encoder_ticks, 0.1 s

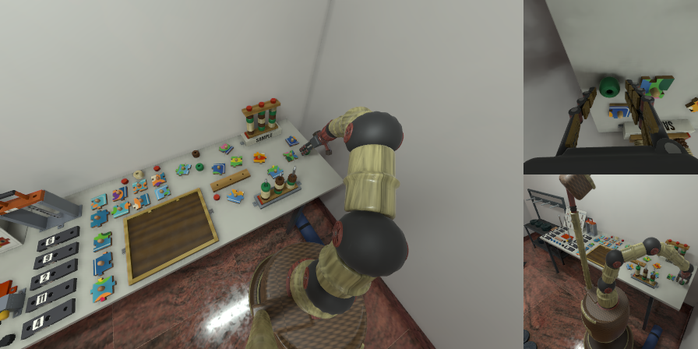R joints 24 16 50 68 33 32 -68, 704 -208 39, 39 14 -91, -32 95 1, 61. Torso joints 89. Base. Head -9 56. Camera 49 177 828, 55 -9 -83, -16 -99 0
2317,2231,2612,2820,2420,2412,1275,61,89,0,0,2048,1944,2685

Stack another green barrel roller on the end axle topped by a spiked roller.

2317,2234,2618,2817,2428,2405,1266,35,89,0,0,2048,1944,2685
